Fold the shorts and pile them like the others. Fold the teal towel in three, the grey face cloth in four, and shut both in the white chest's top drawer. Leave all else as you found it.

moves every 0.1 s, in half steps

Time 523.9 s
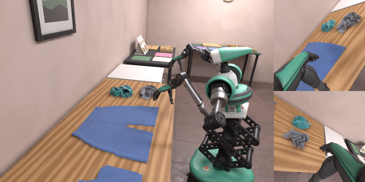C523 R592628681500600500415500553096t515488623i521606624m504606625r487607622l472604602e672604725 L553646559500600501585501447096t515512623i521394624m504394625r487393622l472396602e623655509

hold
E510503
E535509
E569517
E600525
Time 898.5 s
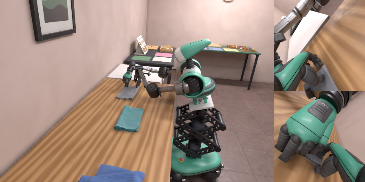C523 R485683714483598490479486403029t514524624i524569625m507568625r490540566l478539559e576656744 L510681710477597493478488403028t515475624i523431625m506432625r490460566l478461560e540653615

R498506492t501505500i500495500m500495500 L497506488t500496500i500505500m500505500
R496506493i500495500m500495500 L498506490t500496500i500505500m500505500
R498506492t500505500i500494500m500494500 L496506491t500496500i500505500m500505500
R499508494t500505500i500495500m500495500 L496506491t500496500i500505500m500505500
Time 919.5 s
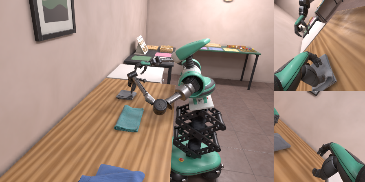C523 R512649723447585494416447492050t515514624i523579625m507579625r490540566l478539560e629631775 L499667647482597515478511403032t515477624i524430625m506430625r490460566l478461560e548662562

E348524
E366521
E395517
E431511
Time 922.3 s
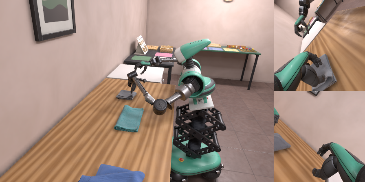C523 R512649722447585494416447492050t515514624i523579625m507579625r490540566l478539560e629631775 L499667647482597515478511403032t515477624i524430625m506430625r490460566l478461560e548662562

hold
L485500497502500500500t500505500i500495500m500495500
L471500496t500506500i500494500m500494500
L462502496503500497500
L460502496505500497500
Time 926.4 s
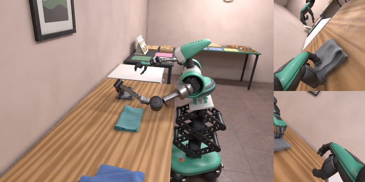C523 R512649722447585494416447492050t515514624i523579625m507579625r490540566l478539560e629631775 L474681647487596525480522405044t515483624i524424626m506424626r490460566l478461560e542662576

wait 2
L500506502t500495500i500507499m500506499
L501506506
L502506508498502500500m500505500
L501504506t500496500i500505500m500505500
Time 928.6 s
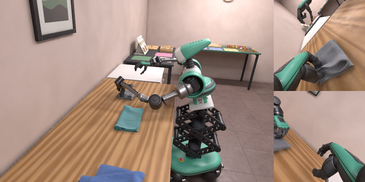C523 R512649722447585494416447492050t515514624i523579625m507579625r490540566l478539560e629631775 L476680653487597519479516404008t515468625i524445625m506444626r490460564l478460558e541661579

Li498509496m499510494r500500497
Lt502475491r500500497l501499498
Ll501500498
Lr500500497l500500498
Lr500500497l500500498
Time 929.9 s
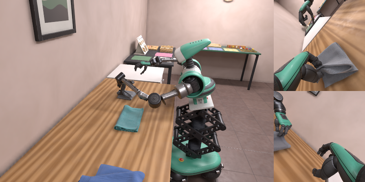C523 R512649722447585494416447492050t515514624i523579625m507579625r490540566l478539560e629631775 L476672654484597517479514403006t515466625i523444625m506444625r490458556l478458551e540658580

L506470509495498505500
L506472509497498505500
L506476507497500505500
L503484505
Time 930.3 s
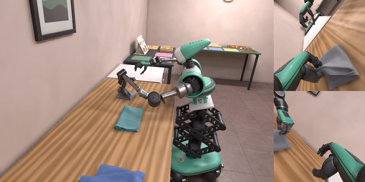C523 R512649722447585494416447492050t515514624i523579625m507579625r490540566l478539560e629631775 L477667656480597514479510403006t515466625i523444625m506445625r490457556l478458551e539656580

hold
hold
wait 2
L499508496503500497500
L496518493505500495500
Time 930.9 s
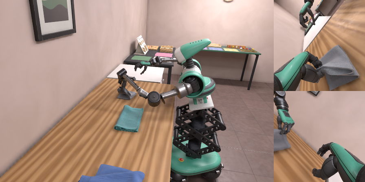C523 R512649722447585494416447492050t515514624i523579625m507579625r490540566l478539560e629631775 L477667656480597514479510403006t515466625i523444625m506445625r490457556l478458551e539656580

L495528489507500494500
L495528489509500494500
L495528489508500492500
L495528489507500492500
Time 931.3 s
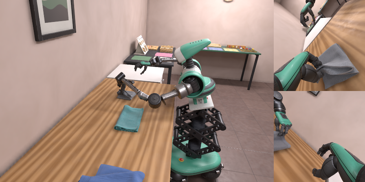C523 R512649722447585494416447492050t515514624i523579625m507579625r490540566l478539560e629631775 L476672654484597519479516404006t515466625i523444625m506444625r490457556l478458551e540659579

L495526489507500494500
L495524489505500495500
L498514490503500497500m500511495
hold
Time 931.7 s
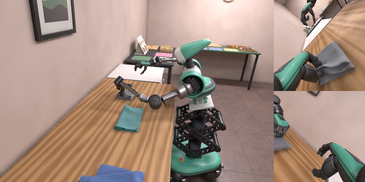C523 R512649722447585494416447492050t515514624i523579625m507579625r490540566l478539560e629631775 L475678652489597524480521404006t515466625i523444625m506444625r490457556l478458551e541661579

L500500500
hold
hold
hold
L500498498500502498500t502481493i499507497m499508496r500500501
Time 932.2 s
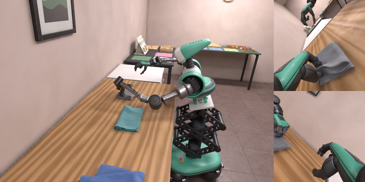C523 R512649723447585494416447492050t515514624i523579625m507579625r490540566l478539560e629631775 L475678652488596524480521404006t515466625i523444625m507444625r490457556l478458551e541661579

L499498494t501495497i500496500m500496499r500501504l500500502
L498500492502502498500t500512499i500484500m500483500r500502508l501503505
L498500492502500498500t500518500i500482500m500480500r500501506l501502504
L498500492501500496500t500519500i500483500m499482500r500500502l501502506
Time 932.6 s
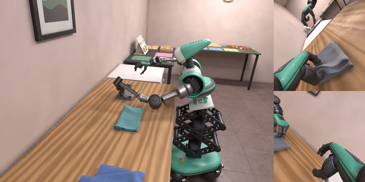C523 R512649722447585494416447492050t515514624i523579625m507579625r490540566l478539560e629631775 L475678651490596524479522405030t515475624i524430625m507429625r490459563l479461555e541661579

L498498492t500510500i500492500m500492500r500500502
L499498494502502498500t500503500i500498500m500499500l500501502
L501498494r500500502l500500501
L501500494502500498500t500499500r500500502
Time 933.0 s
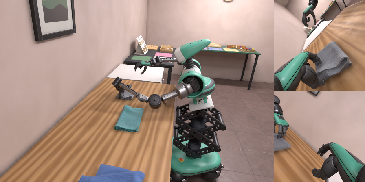C523 R512649723447585494416447492050t515514624i523579625m507579625r490540566l478539560e629631775 L475677650492596525479523405047t515485624i524422625m506422625r490459565l478461559e541660579

L498500492502500498500
L498500492502500498500r500501501
L498498492502500498500
L498500492502500498500
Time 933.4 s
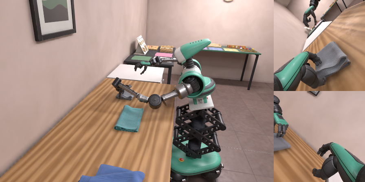C523 R512649722447585494416447492050t515514624i523579625m507579625r490540566l478539560e629631775 L475678648494596526479524405046t515484624i524423625m506423625r490460566l478461560e541660579

L498500492502500498500
L499500494502500498500
L499500494502500498500
L499498496
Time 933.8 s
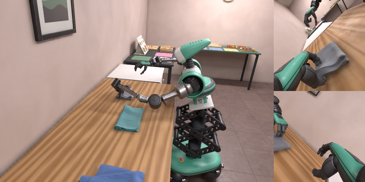C523 R512649722447585494416447492050t515514624i523579625m507579625r490540566l478539560e629631775 L474678647496596527480526406046t515484624i524423625m506423625r490460566l478461560e541660579

hold
hold
hold
L503502503502502500500
L506504507504502499500
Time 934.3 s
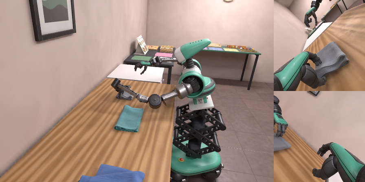C523 R512649722447585494416447492050t515514624i523579625m507579625r490540566l478539560e629631775 L474678647496596528479527406046t515484624i524423625m506423625r490460566l478461560e541660579

L506506507504500499500
L503506505504500501500
L503508503
L503510503
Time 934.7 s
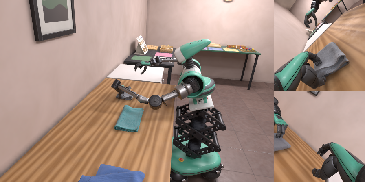C523 R512649722447585494416447492050t515514624i523579625m507579625r490540566l478539560e629631775 L475679648496595531479529407046t515484624i524423625m506423625r490460566l478461560e541661579

hold
L500502502
L500500500
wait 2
L500502500
L500506502
L501508504
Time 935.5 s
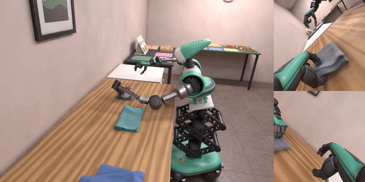C523 R512649722447585494416447492050t515514624i523579625m507579625r490540566l478539560e629631775 L475680649496595531479529407046t515484624i524423625m506423625r490460566l478461560e541662579

L501510504
hold
hold
Lt500500501
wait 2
L498510502502500498500
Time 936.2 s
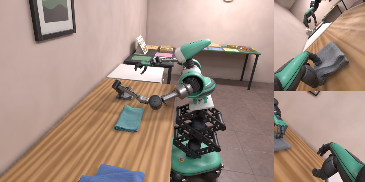C523 R512649722447585494416447492050t515514624i523579625m507579625r490540566l478539560e629631775 L475680649495595530479528407046t515484625i524423625m506423625r490460566l478461560e541662579

hold
L500508502
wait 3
Lt500494500i500505500m500505500
L499510506502498500500
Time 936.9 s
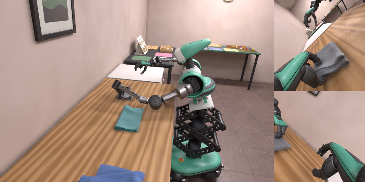C523 R512649722447585494416447492050t515514624i523579625m507579625r490540566l478539560e629631775 L475680649496595530479529407044t515483625i524424625m506424625r490460566l478461560e541662579

L502510508i500505500m500505500
L502510508t500495500i500505500m500505500
L502508508504500499500t501495500i500505500m500505500
L502508508506500499500t501495500i500505500m500505500
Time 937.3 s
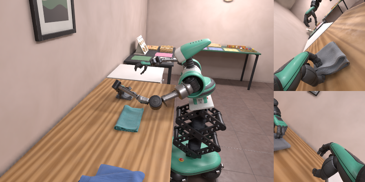C523 R512649722447585494416447492050t515514624i523579625m507579625r490540566l478539560e629631775 L475680650496595531480530407031t514477625i524430625m506430625r490460566l478461560e542662579

L502508508508500498500t501495500i500505500m500505500
L501508506507500496500t501495500i500505500m500505500
L501508506507500496500t500495500i500506500m500506500
L502508508506500499500t500495500i500506500m500506500
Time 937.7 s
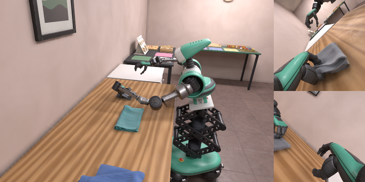C523 R512649722447585494416447492050t515514624i523579625m507579625r490540566l478539560e629631775 L476681651497593536480534408021t515471625i524435626m506435626r490460566l478461560e542664580

L502510508506500499500t500495500i500507500m500506500
L502510508t501495499i500507499m500507499
L501510506t501494499i500508499m500507499
L502510508t501498499i500508499m500507499
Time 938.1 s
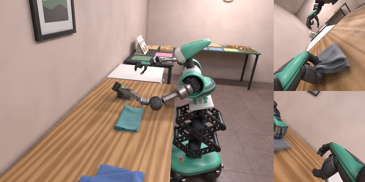C523 R512649722447585494416447492050t515514624i523579625m507579625r490540566l478539560e629631775 L476681652497592538481537409014t514469625i524440626m507440626r490460566l478461560e542664580

Lt501495499i499504499m500504498
Lt502486496i498507497m499507496r500500498l501499498
Lt502477493i497510496m499510495r500500497
Lt503476492i498512495m499511495r500500497l501500497
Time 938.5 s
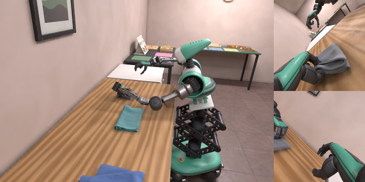C523 R512649722447585494416447492050t515514624i523579625m507579625r490540566l478539560e629631775 L476681653497592538481537409011t514469624i524442626m506442625r490460564l479460558e542665580

Lr500500497l501500497
Li498511496r500500497
L502510502r500500497l500500498
Lr500500497l500500498
Ll500500498
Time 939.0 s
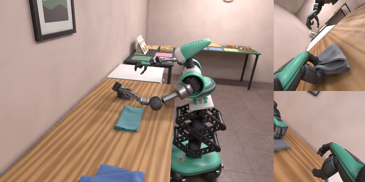C523 R512649722447585494416447492050t515514624i523579625m507579625r490540566l478539560e629631775 L476681653497592538481537409009t514468624i524443626m507443625r490460560l479461554e543665580

Lr500499497l500499498
Ll500499498
L500508502
L500500502r500499499l500499499
L501492504
